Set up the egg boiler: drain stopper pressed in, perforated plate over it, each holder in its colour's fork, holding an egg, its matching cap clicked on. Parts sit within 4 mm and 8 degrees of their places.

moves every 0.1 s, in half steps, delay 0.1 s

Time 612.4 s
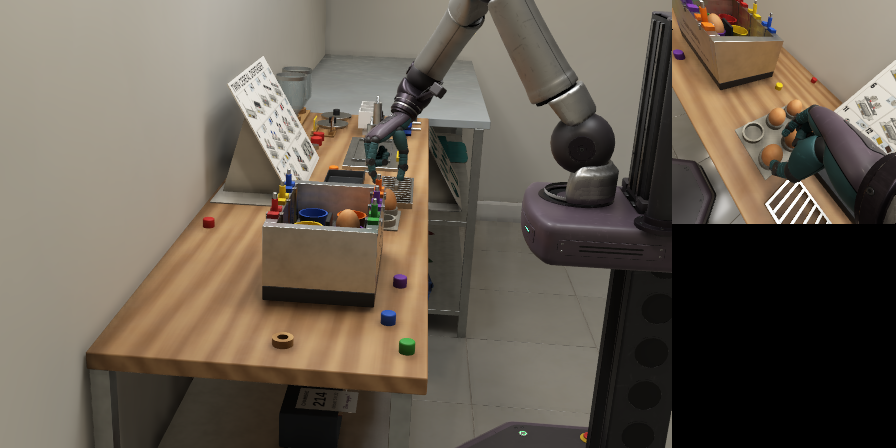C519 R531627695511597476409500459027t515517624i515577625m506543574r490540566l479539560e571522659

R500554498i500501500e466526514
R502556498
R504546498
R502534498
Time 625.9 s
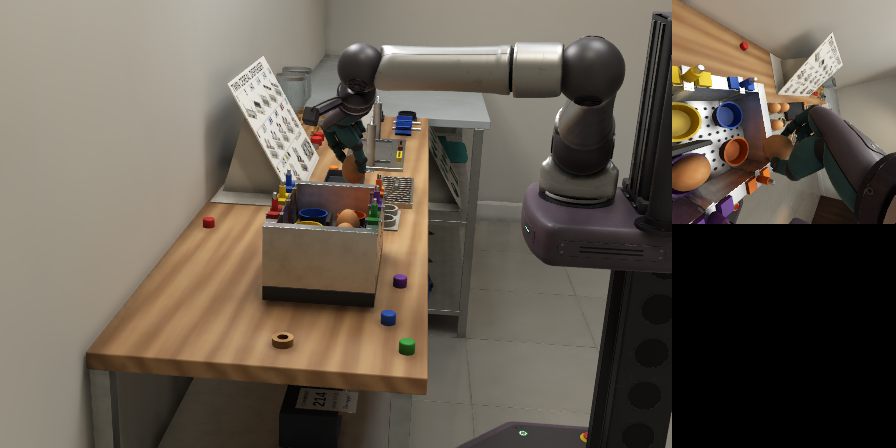C519 R510606628535591524443499582021t515522624i515572625m506544564r490542557l478541552e596552573

R500554480
R501536494500500500500
hold
hold
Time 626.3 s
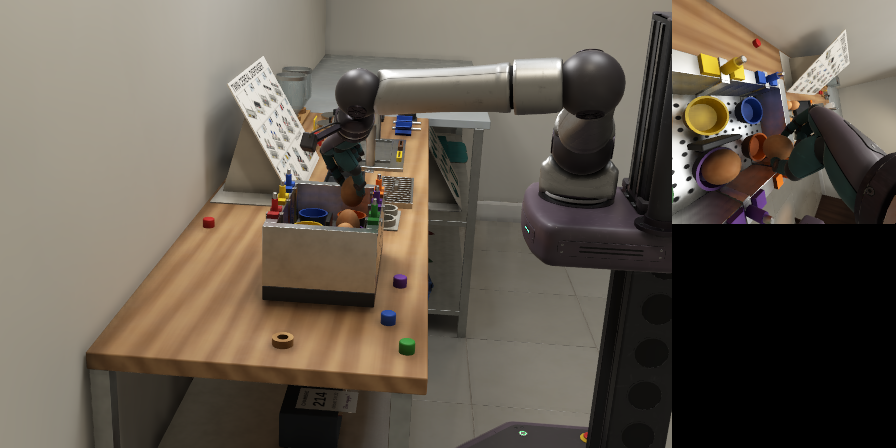C519 R510614626535591524444500583021t515522624i515572625m506544564r490542557l478541552e596555571

hold
hold
R504512502498500500500e498510496
R503526504496500500500
R503538504
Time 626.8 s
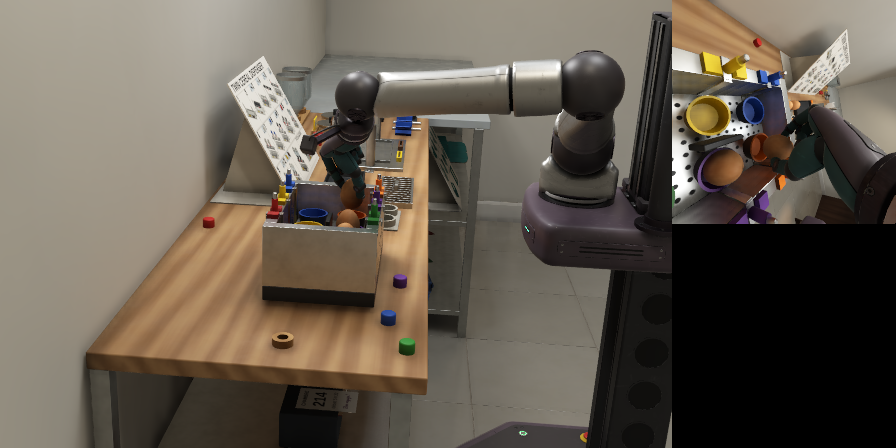C519 R510614626535591524444500583021t515522624i515572625m506544564r490542557l478541552e596555571

R502540504
R502534502
R502524500
R502514502
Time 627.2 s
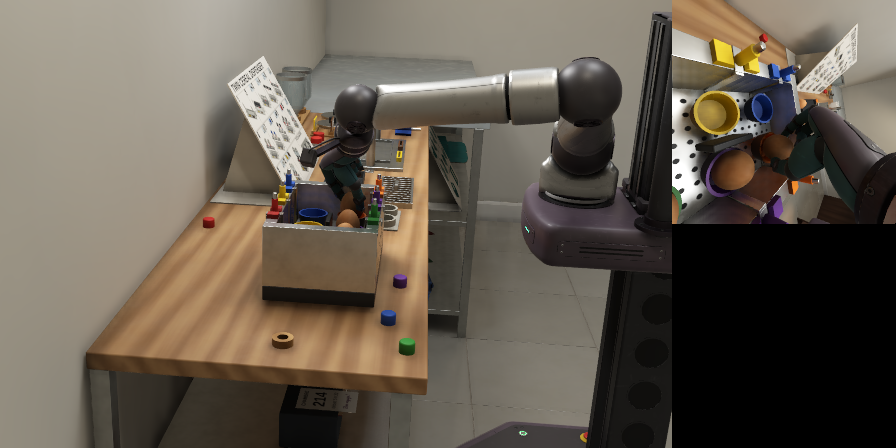C519 R510621626535591523444501583021t515522624i515572625m506544564r490542557l478541552e595558570

R502506502
hold
hold
hold
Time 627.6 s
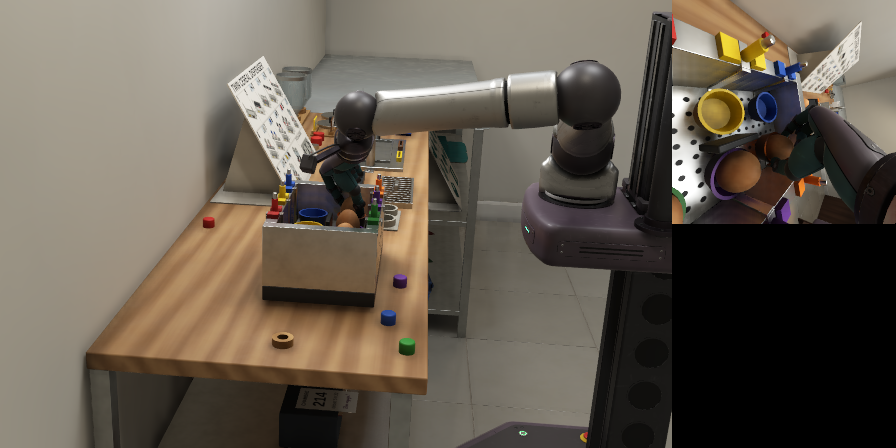C519 R510623626535591523444501583021t515522624i515572625m506544564r490542557l478541552e594558570

R502500500t499504499i500496499
R502502500t500501500i500499500
Rt500498500i500502500
R502496502t500496500i500504500
R502478502
R501454506t500497500m500500501r500500501l500500501
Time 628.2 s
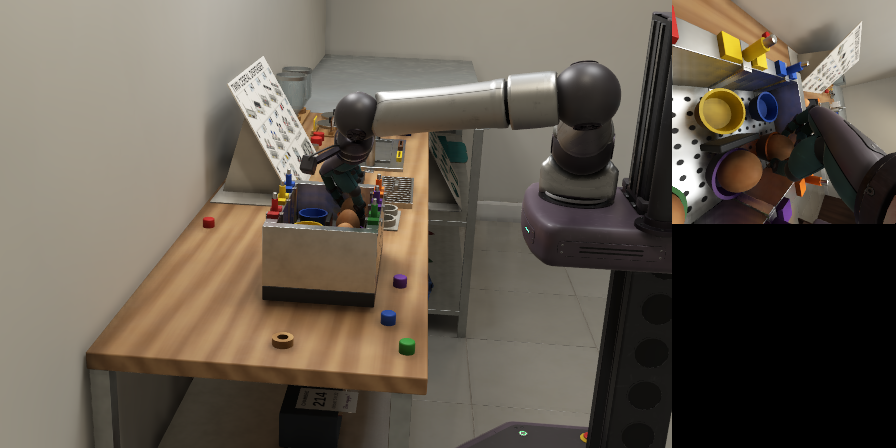C519 R510623626535591523444501583025t515519624i515575625m506544564r490542557l478541552e594558570

R497424522498504504500m500499505r500499504l500499504
R493406545495508509500m500500506
R486408583490514515500m500500506l500499502e478454534
R478426616487520523500m500500505r500500502l500500502
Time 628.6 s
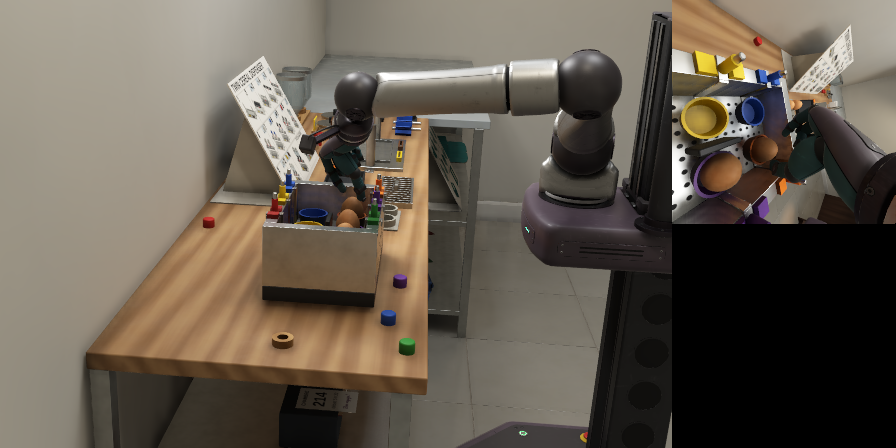C519 R510613628534592521445501583027t515517624i515576625m506544569r490541560l478540555e595554572

R473458644487524527500r500500502
R469486659486528531500r500500502
R468516663486528533500m500500501r500500502l501500502
R469540659488528533500r500500502
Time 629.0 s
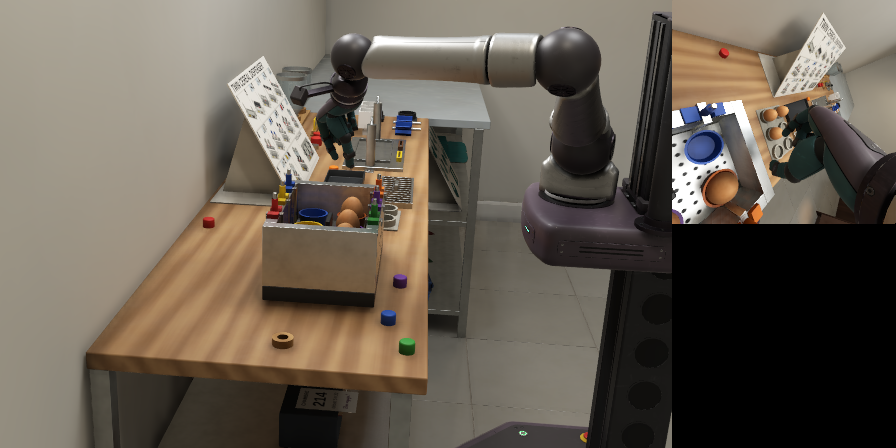C519 R505605648523597511455501589027t515517624i515576625m506544574r490541563l478540557e586547580

R472564648490526531500r500500502e413506554
R476578632492524529500l500499501e415516550
R482586603495518524500r500499501e427524542
R489586575496512518500r500499501e442526531
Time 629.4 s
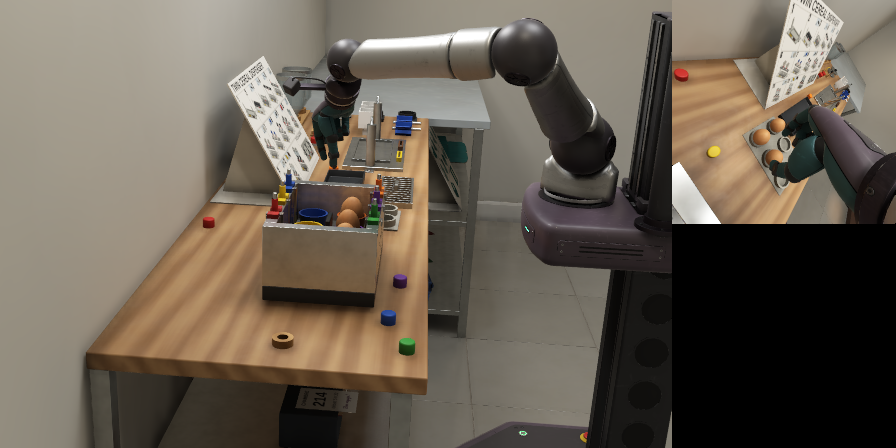C519 R498615674506600501470501595027t515517624i515576625m506544574r490541565l478539559e569547591

R495572544499508510500e459524519
R497552522499504506500e475520509
R501530508
hold
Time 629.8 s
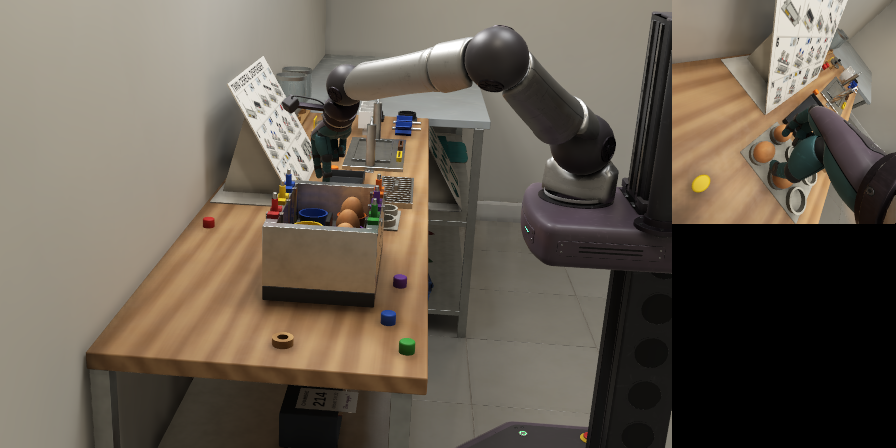C519 R496626682500600500475500597027t515517624i515576625m506544574r490540566l478539559e564550593

R502504502
hold
hold
hold
R502518500t500499500i500502500
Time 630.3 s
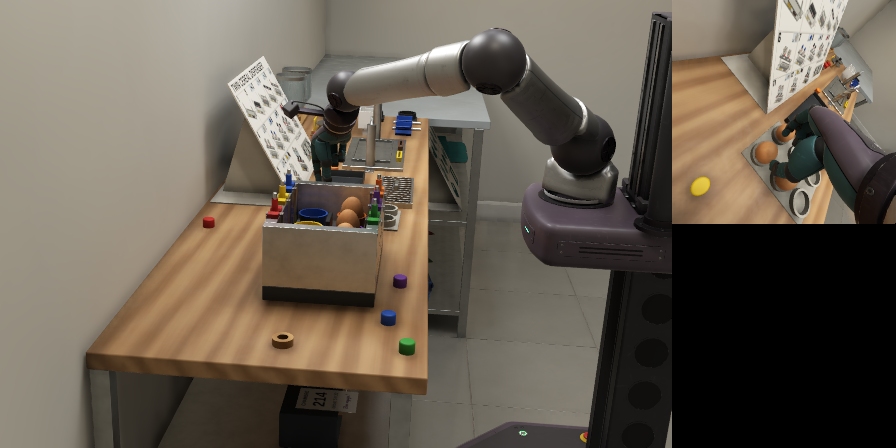C519 R496627682500600500475500597027t515517624i515576625m506544574r490540566l478539559e564550593

R502538500
R502554500i500501500
R502556502t500499500
R502546502
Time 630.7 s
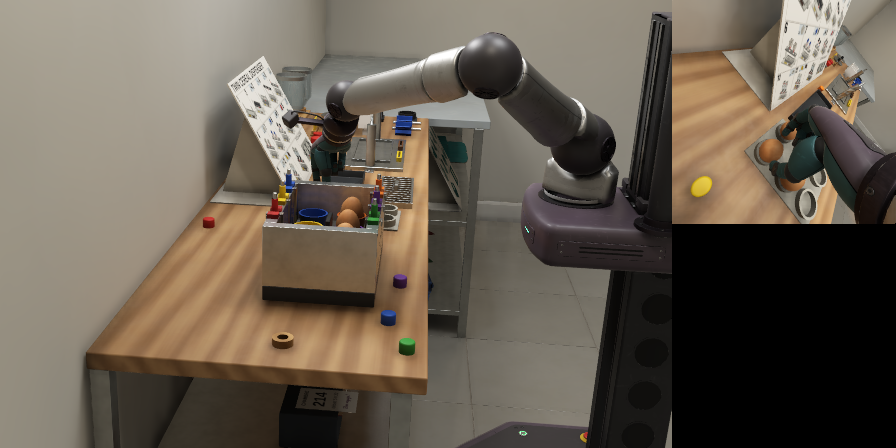C519 R496634681500600500475500597029t515516624i515578625m506544574r490540566l478539559e562553593

R502534502
hold
hold
hold
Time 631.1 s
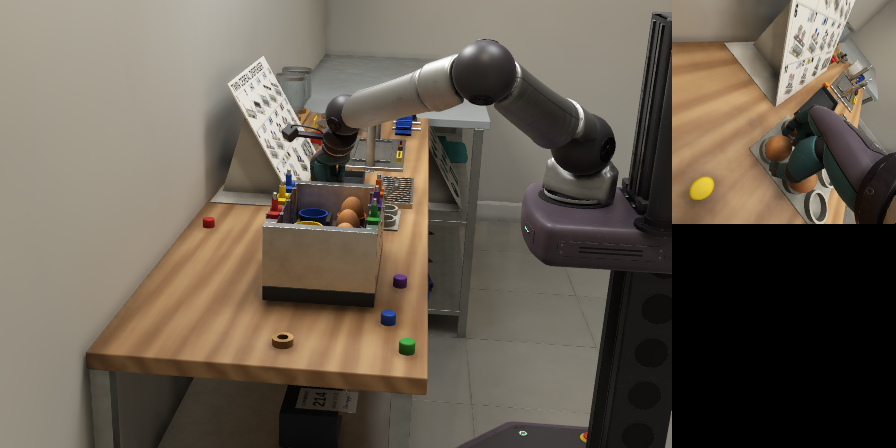C519 R496639682500600500475500597029t515516624i515578625m506544574r490540566l478539559e560555593

hold
Rt500505500i500495500
hold
Rt500505500i500495500
Rt500504500i500495500
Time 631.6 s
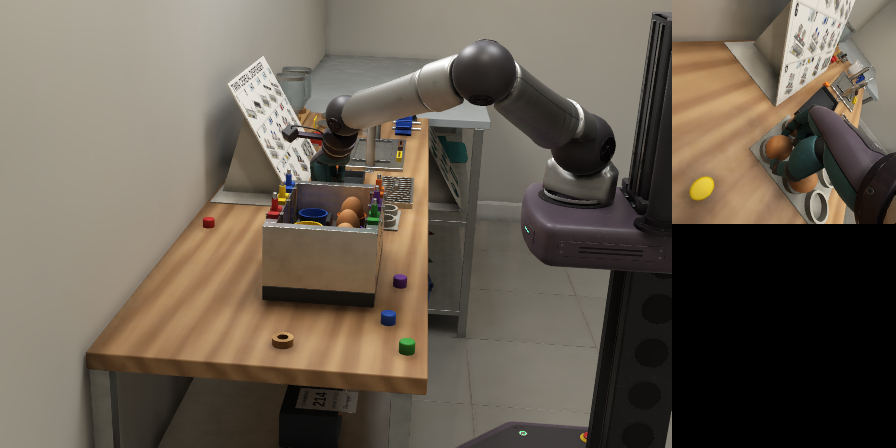C519 R496639682500600500475500597023t515520624i515573625m506544574r490540566l478539559e560555593

Rt500504500
Rt501500500i500499500
Rt501504499i501496499m500500499r500500499
Rt501507499i501493499m500500497r500500497l501501497
R502498502
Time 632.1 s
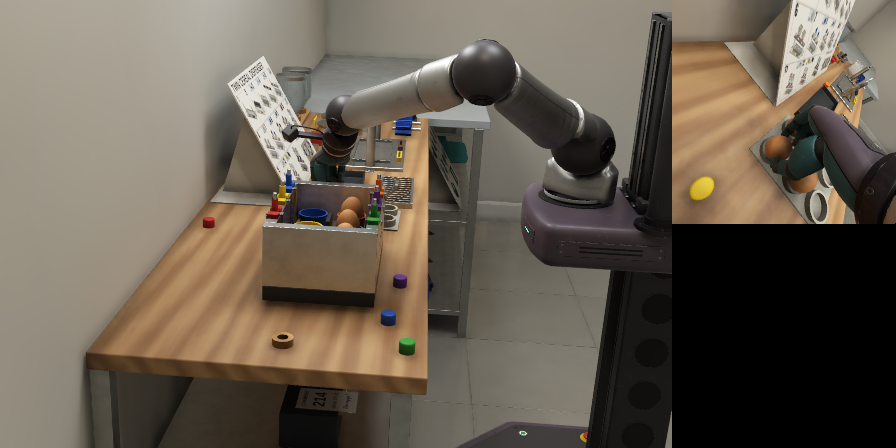C519 R496639682500600500475500597021t515522624i515571625m506544573r490540565l478539559e560555593

R502486502t500507499i500493499m500500497r500500497
R502468500t500508499m500500497r500500497l500500498
R502438498i501492499m500500497l500500498
R501412490m500500497r500500497l500501498
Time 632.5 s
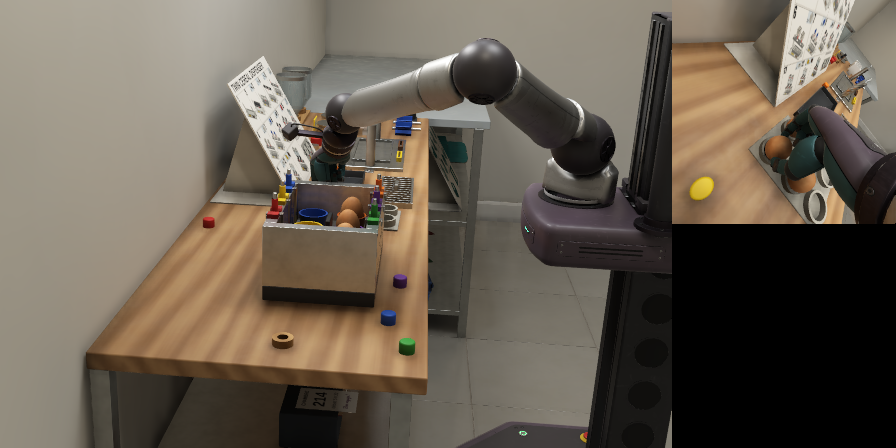C519 R496637682500600500475500597020t515522624i515571625m506544570r490540562l479540556e561554593

R499386472e543470481
R498372449500502500500m500500497r500501498l500501498e554474470
R496376417
R495390393500504500500
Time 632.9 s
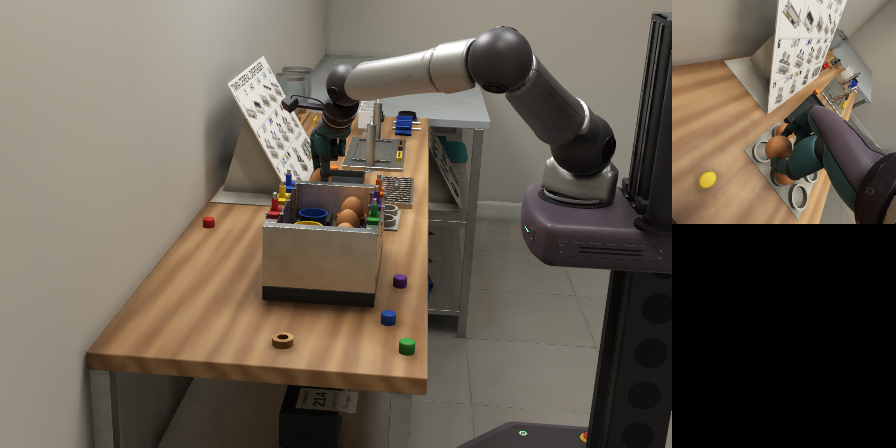C519 R496618676500600500475500597020t515522625i515571626m507544566r490541559l478541553e570548589

R493412372m500501499r500501499
R491430358500504500500
R492452350500504500500
R490470344500504500500e544530453
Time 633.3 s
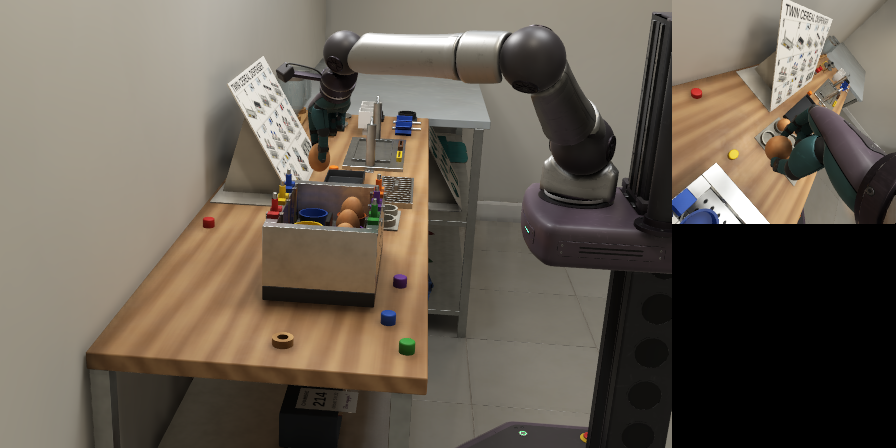C519 R495605659500600500477500597020t515522625i515571626m507544565r490542558l478541553e578548584

R491488342500504500500e538538454
R491504342498504498500e529542459
R492520348498504498500
R493532358498504500500
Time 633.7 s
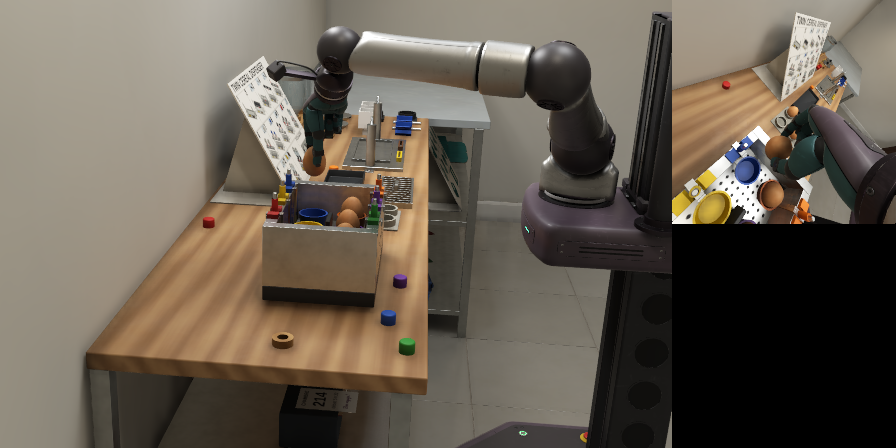C519 R493602630500600500479499598020t515522625i515571626m507545564r490542558l478541553e586555575

R494546384
R496552413
R498548449
R501538474
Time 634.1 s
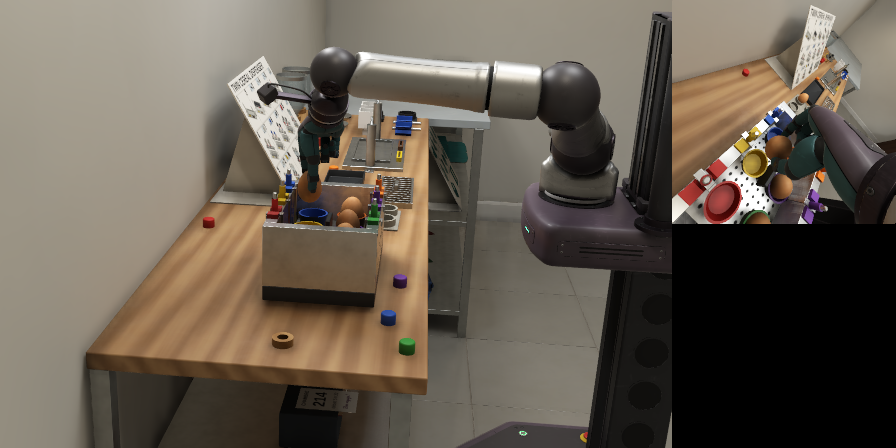C519 R492608612500600500481500598020t515522625i515571626m507545564r490542558l478541553e588560572

R501522492
R502512498
hold
hold
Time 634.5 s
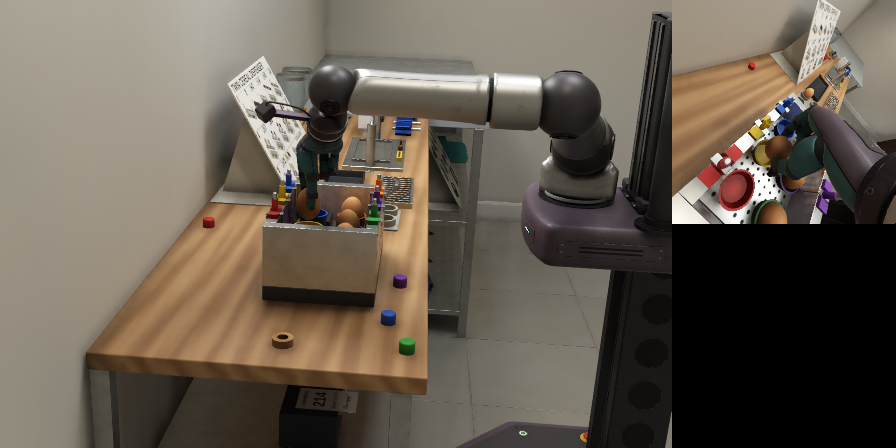C519 R491614609500600500481500598020t515522625i515571626m507545564r490542558l478541553e588562570

hold
R504510502
R503524504
R503536504e497524492
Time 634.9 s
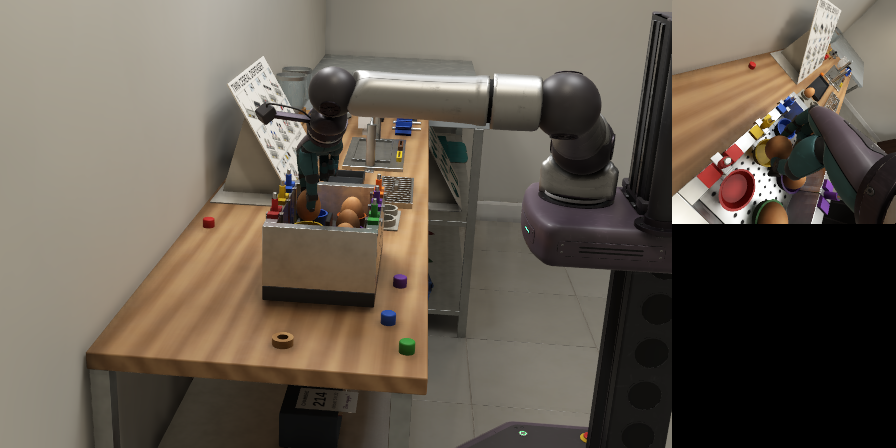C519 R492615609500600500481500598020t515522625i515571626m507545564r490542558l478541553e588563570

R502538504
R502532502
R502524500
hold
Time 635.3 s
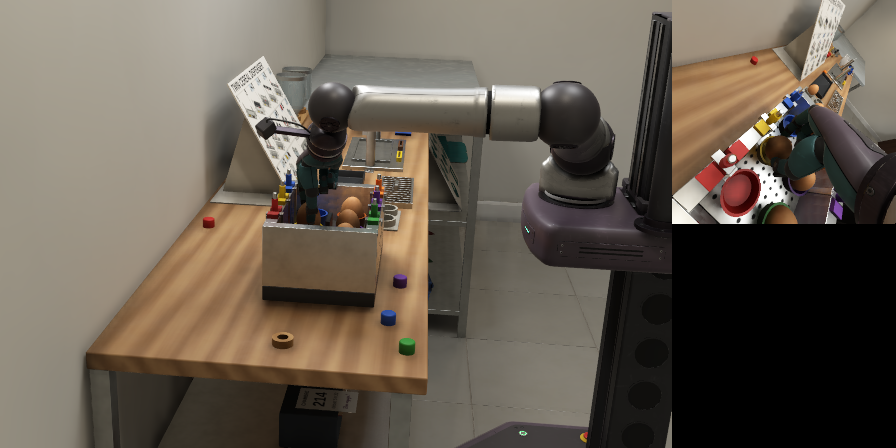C519 R492621609500600500481500598020t515522625i515571626m507545564r490542558l478541553e588566569

R502506502
hold
hold
hold
R502500502t500504499i500496499
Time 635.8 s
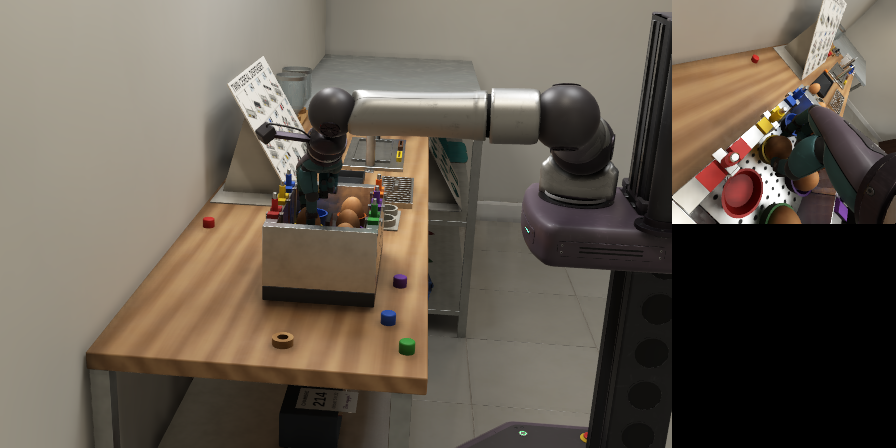C519 R492622609500600500481500598020t515522625i515571626m507545564r490542558l478541553e588567569

R502502502t500501500i500499500
Rt500498500i500502500
R504496502t500496500i500504500
R504478502t500494500i500506500m500499502r500500502l500500502
R503456506t500496500m500499505r500499504
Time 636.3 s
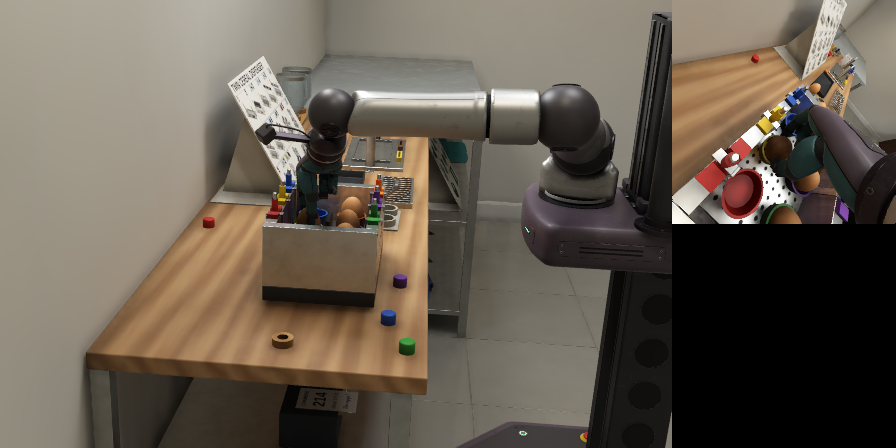C519 R492622609500600500481500598023t515520625i515573626m507545564r490542558l478541553e588567569

R503430527500496496500t500499500i500502500m500500506l501498503
R504418553501490490500m500500506r500500504l501498503
R507420591504484484500m500500505r499501503l500499504
R509436624504476480500i500499500r500500502e475448537
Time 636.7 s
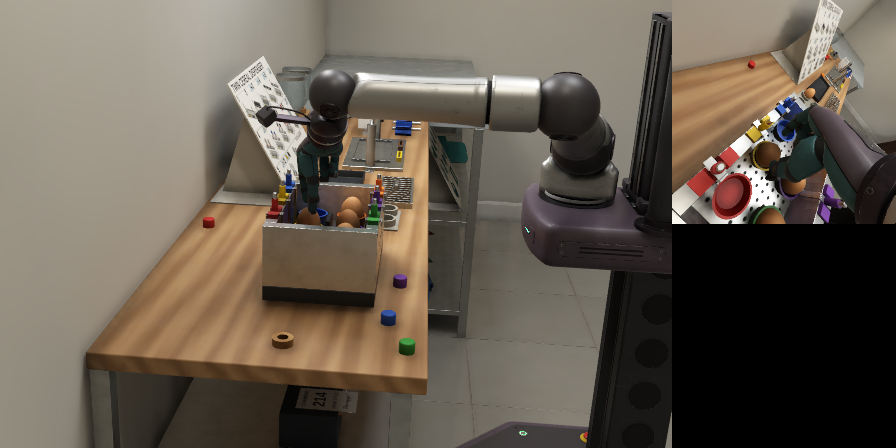C519 R492614613502600500479500598028t515517625i515577626m507544571r490541562l479539556e587562571

R511460648507472477500r500500502l500500502
R511480658509470475500
R513498663511470473500r500499501
R515510663513470475500r500499501
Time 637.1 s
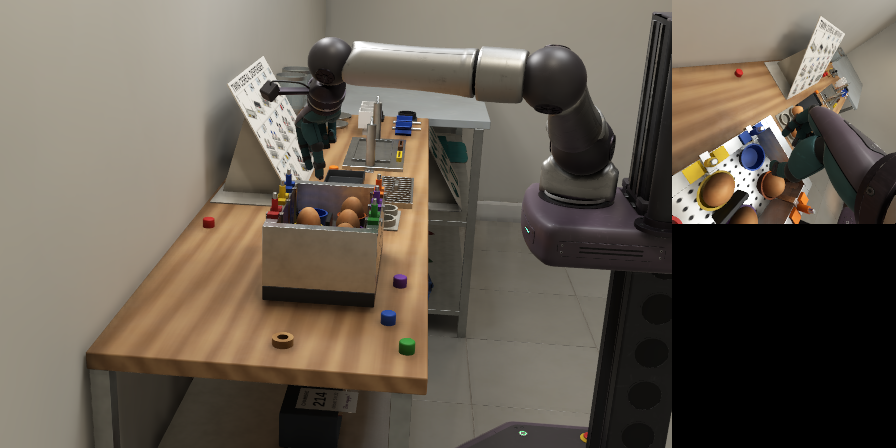C519 R493606637515599506463500593028t515517625i515576626m506544574r490541565l478539559e580552580

R515520663513468475500e448480546
R513530661513468475500e446486548
R513540659515470478500
R514548657517470478500
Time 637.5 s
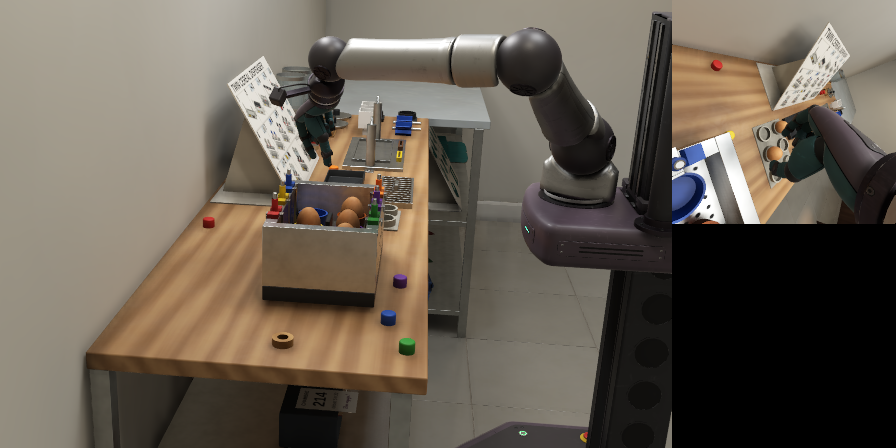C519 R495609664527595516448501585028t515517625i515576626m506544574r490540566l479539559e572548588

R514554649517472480500
R514560639516472482500
R510564616514478486500
R509564590511482489500
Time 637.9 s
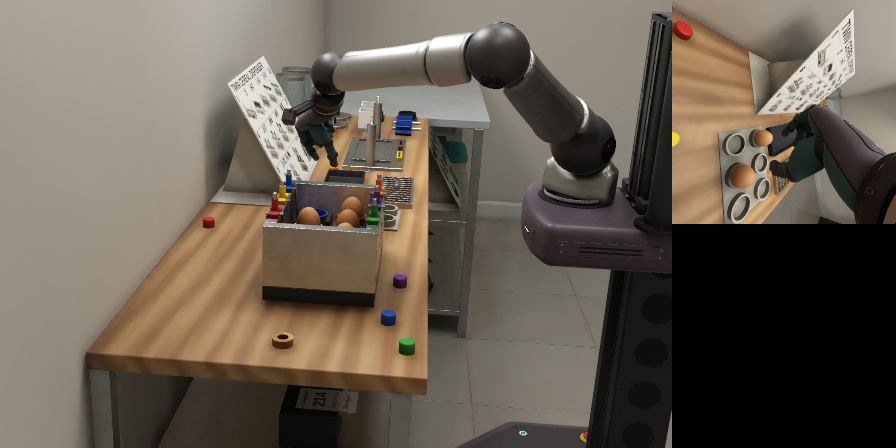C519 R497618688535589529435501576028t515517625i515576626m506544574r490540566l479539559e562549597

R507556559
R506542533504494498500
R502524514502496500500
hold
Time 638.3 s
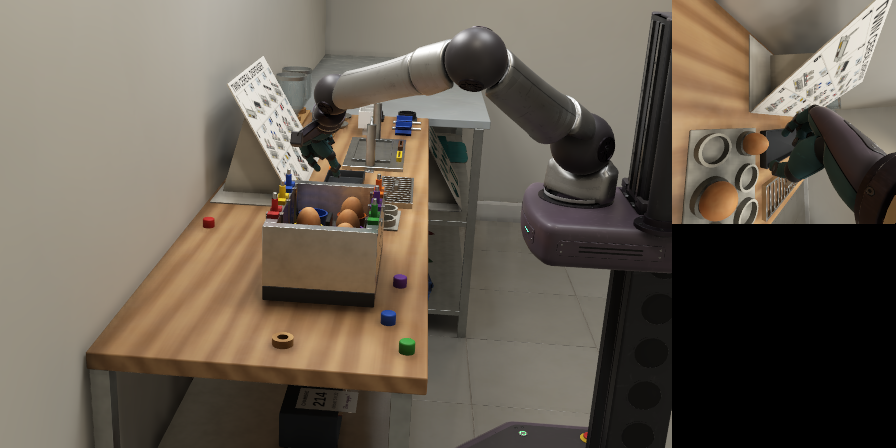C519 R498626697536587535431500572028t515517625i515576626m506544574r490540566l479539559e558551600

R502504502
hold
hold
hold
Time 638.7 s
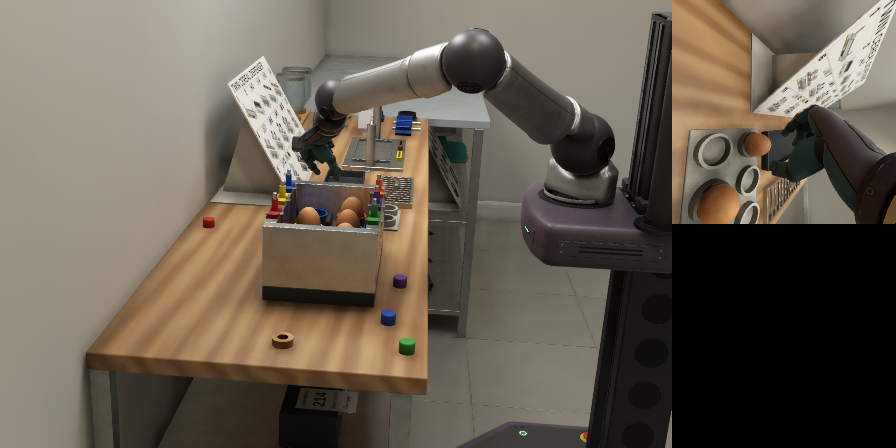C519 R498627698536586535430500571028t515517625i515576626m506544574r490540566l479539559e557551600

R502518502t500499500i500502500
R502538502
R502554502
R502556502
R502548502
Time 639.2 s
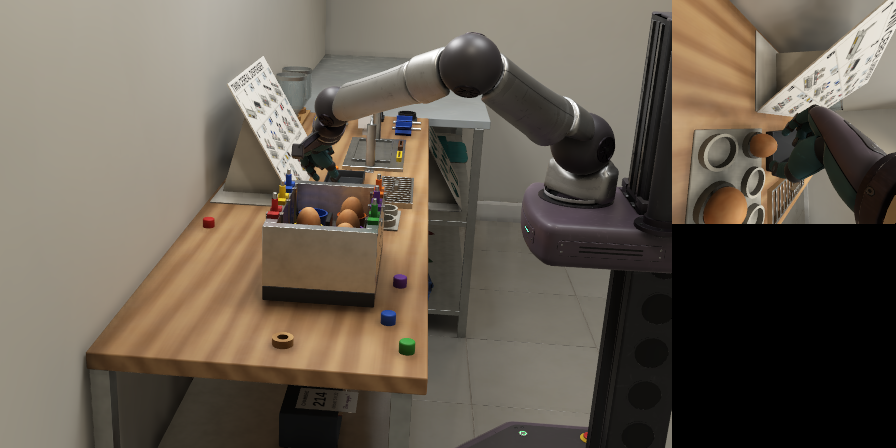C519 R498633698536586535430500571029t515516625i515578626m506544574r490540566l479539559e555555600

R502534502
hold
R502508500
hold
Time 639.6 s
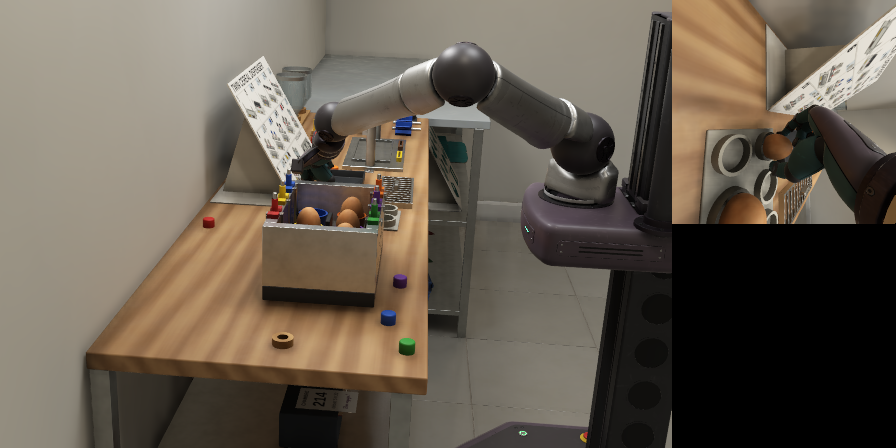C519 R498639698536586535430500571029t515516625i515578626m506544574r490540566l479539559e553557600

hold
hold
Rt500506500i500494500
hold
Rt500506500i500494500
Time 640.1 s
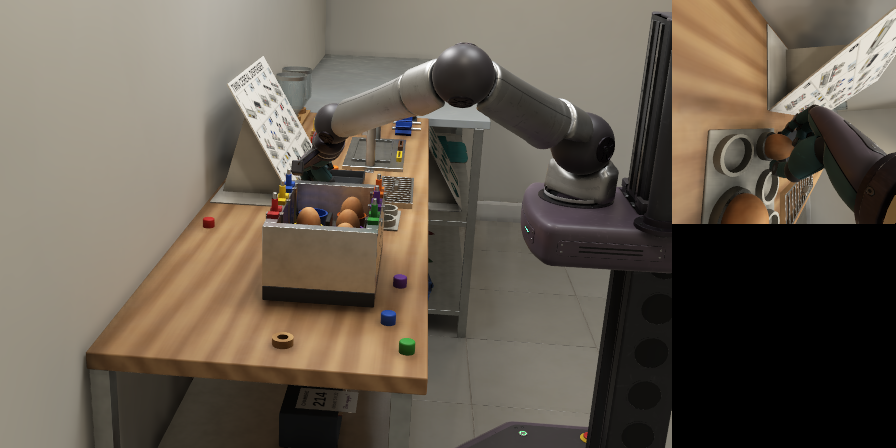C519 R498639698536586535430500571025t515519625i515575626m507544574r490540566l479539559e553557600

Rt500505500i500493500
Rt500501499i500498499
Rt501505499i501494499m500500499r500500499
Rt501508498i501492498m500500497r500500497l501500497
hold
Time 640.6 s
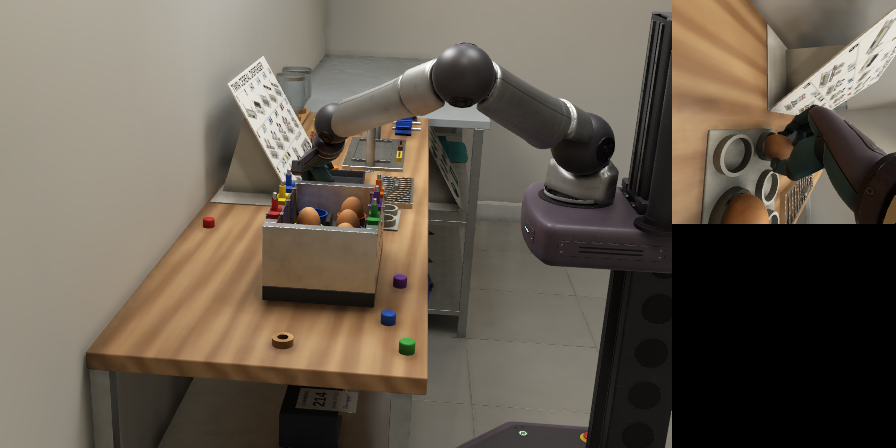C519 R498639698536586535430500571021t515522624i515572626m507544574r490540566l479539559e553557600

R502490502m500500497r500500497
R502476502m500500497r500500497l500500498e504494498
R501454494500496500500m500500497r500500497l500500498e519476494
R501430478498486500500m500500497r500500497l500501498e539450491
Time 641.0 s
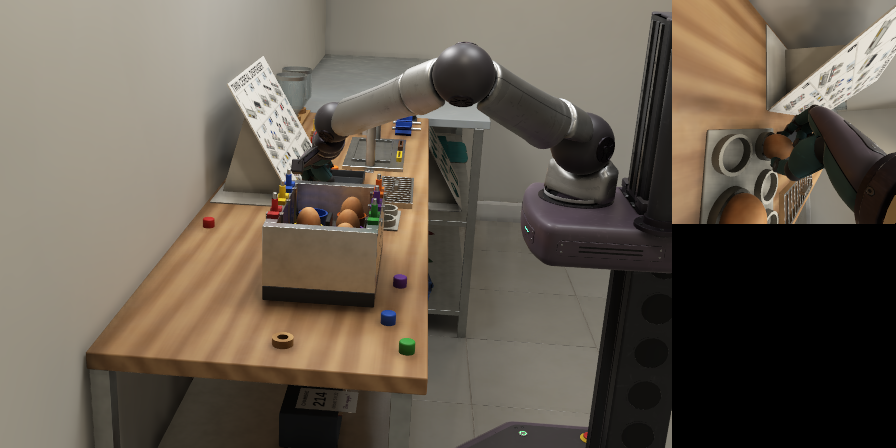C519 R498637698536586535430500571020t515522624i515571625m507544569r490540561l479539555e554556600

R500410450498468500500
R500396417500448500500m500500497r500501498l500501498
R499396387500430500500
R499402371500420500500
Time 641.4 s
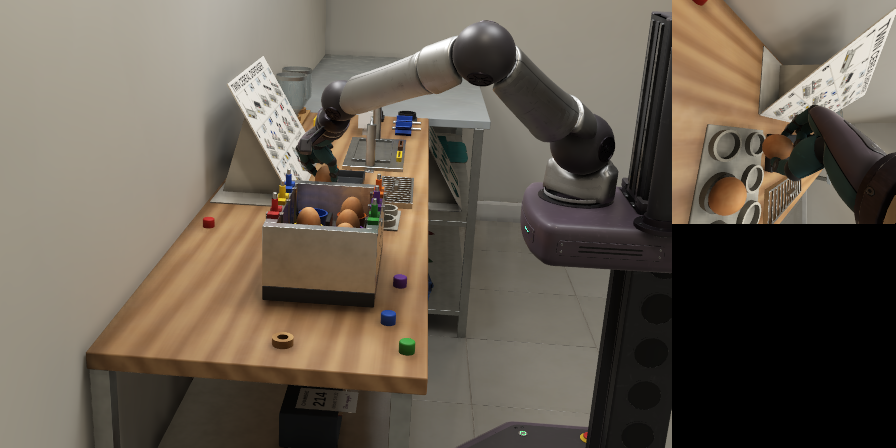C519 R497623689528587541418500557020t515523624i515571625m507544566r490540559l479540553e569541597

R500414365500414500500m500501499r499501499l500501499
R500426365500412500500
R500436363500412500500
R500446363498412500500
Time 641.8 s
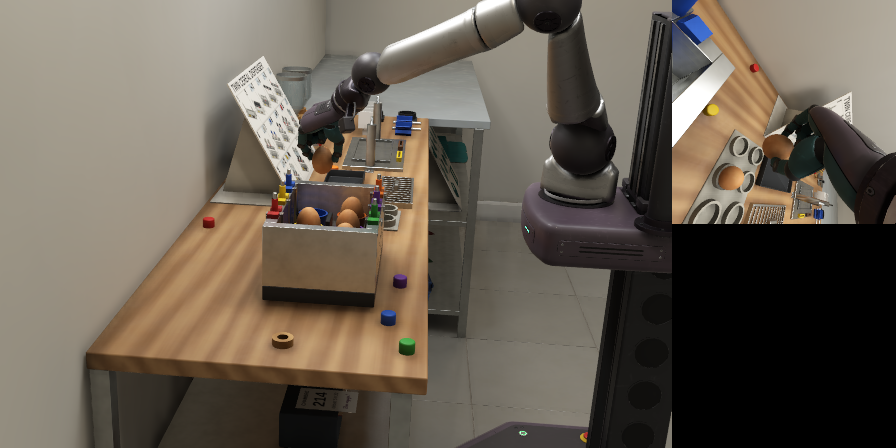C519 R496609668506586550401500512020t515523624i515571625m507545564r490541558l478541552e593521606

R498458365498412500500
R498470365498412500500
R499484373498418500500
R500500385500424500500e508476598
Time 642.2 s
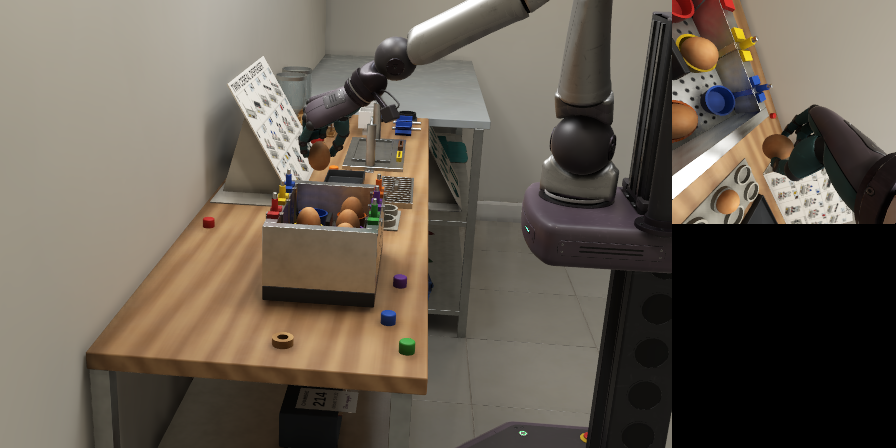C519 R495603645483587547407501464020t515523624i515571625m507545564r490541557l478541552e604511626

R499520405500436502500e487490573
R499544427498452502500e467498555
R500558452498468502500e454504547
R501556474498482500500
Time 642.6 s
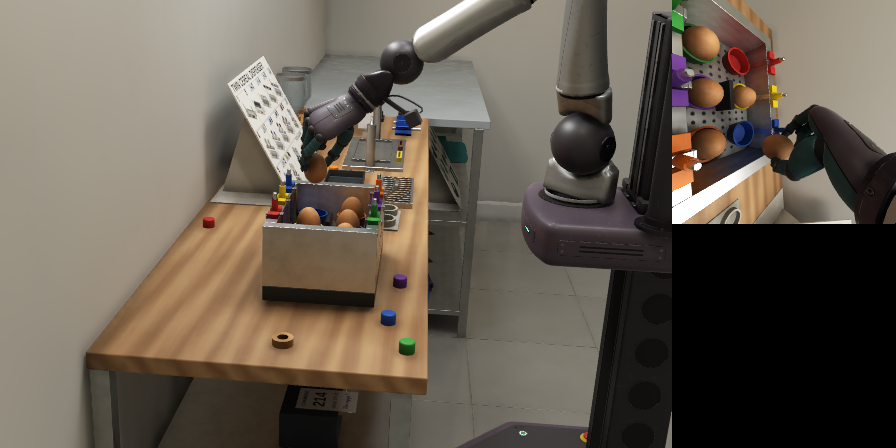C519 R494605631468586539423501436020t515523624i515571625m507545564r490541557l478541552e603509635

R503542490
R502524498
hold
R502502502498500500500
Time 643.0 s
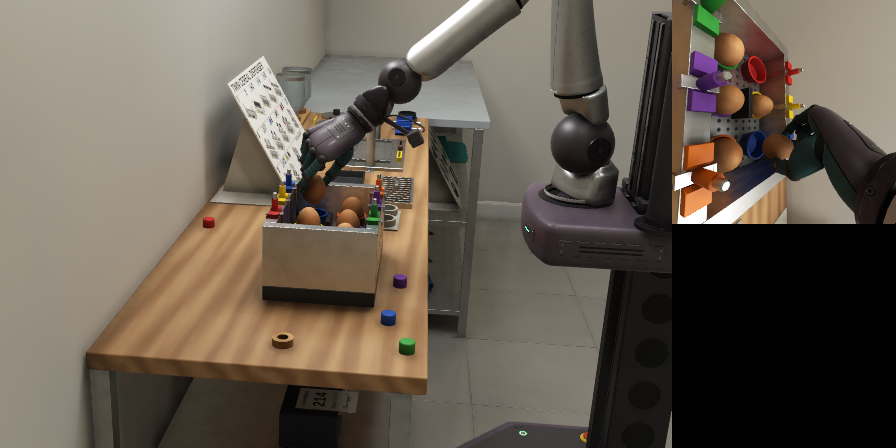C519 R494613627465586536428500430020t515523624i515571625m507545564r490541557l478541552e597510639

hold
hold
hold
R504514502
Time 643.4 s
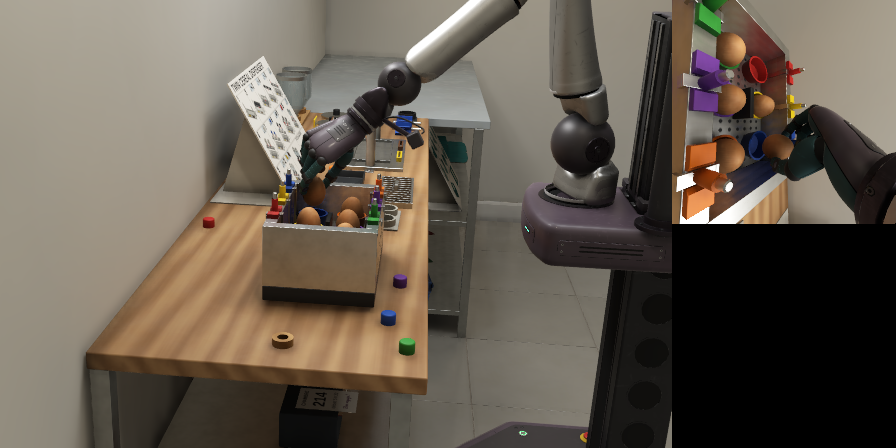C519 R494614627465587536428500430020t515523624i515571625m507545564r490541557l478541552e596510640

R504528502498500502500
R504540502
R502538502t499507499i501492499r500501500
R502532500
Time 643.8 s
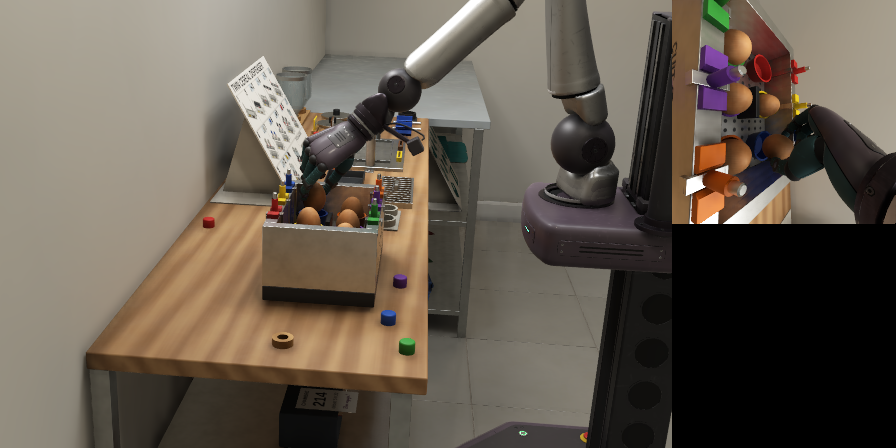C519 R494618627465587535428499430020t515523624i515571625m507545564r490541557l478541552e591511645

R502524500
R502514500
hold
hold
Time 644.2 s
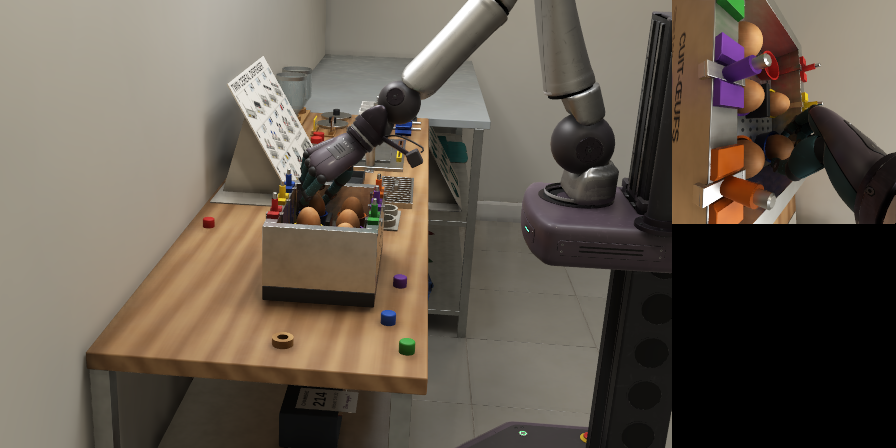C519 R494622627465587535428499430020t514522624i515571626m507545564r490542558l478541552e588512647

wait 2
R502500502t500504499i500496499
R502502502t501500500i500499500
Rt500498500i500502500
R504498502t500496500i500504500
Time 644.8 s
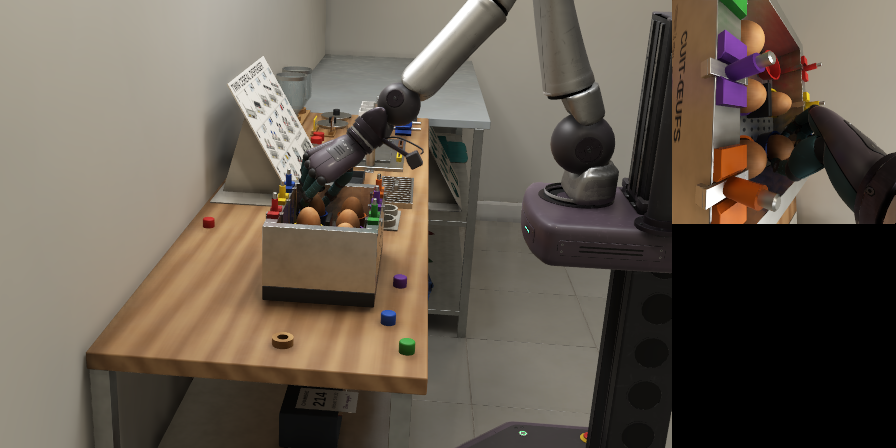C519 R494623627465587535428499430021t514521624i515571626m507545564r490542558l478541552e588512647

R504480502t500495500i500506500m500499502r500500502l500500502
R503456504t501497500m500499505r500500503l501498503
R508426517500494500500i500502500m500499507r500499504l500499502
R516412536498490500500m500500506r500500504l501498503
